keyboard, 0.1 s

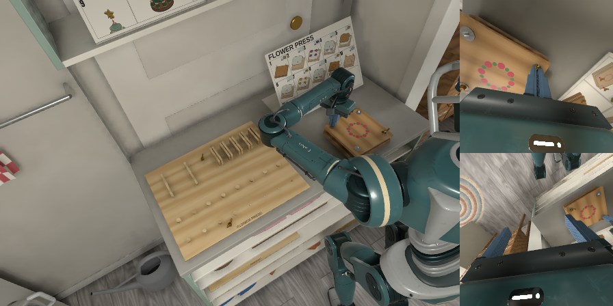R 643 659 696, 0 100 0, -99 0 -15, 110. L 288 902 809, 1 100 0, -72 0 69, 2. Base. Camera 980, -10 79 61, 99 12 0

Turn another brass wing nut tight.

L> x1
